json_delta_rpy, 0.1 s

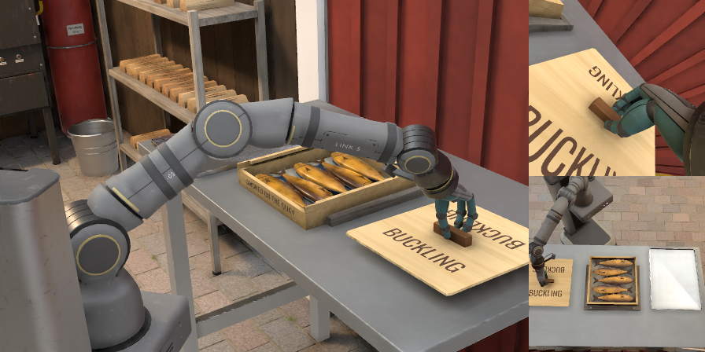R 395 -526 913, 0 0 -100, 73 -68 0, 13, tips 13 26 104, 17 52 106, 3 52 105. Base. Camera -743 -543 1525, 87 28 -41, 28 -96 -5

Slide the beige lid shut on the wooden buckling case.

{"arm": {"grip": 0.00}}
